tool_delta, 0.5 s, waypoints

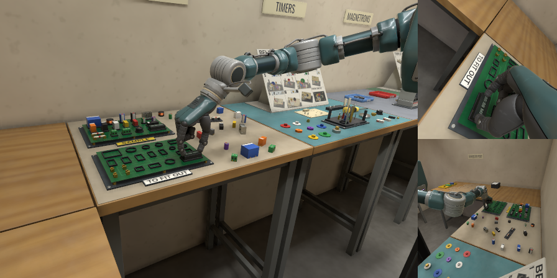R -29 286 624, -1 100 -1, -84 -2 -54, 20, tips 15 22 124, 15 72 125, 6 44 67, -10 41 60, -22 40 54. Base. Camera 1178, 2 38 93, 100 -5 0

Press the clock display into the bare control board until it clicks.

R501500457500500500511t500493501i500507500m500500507r500499505l500499505 B500500500
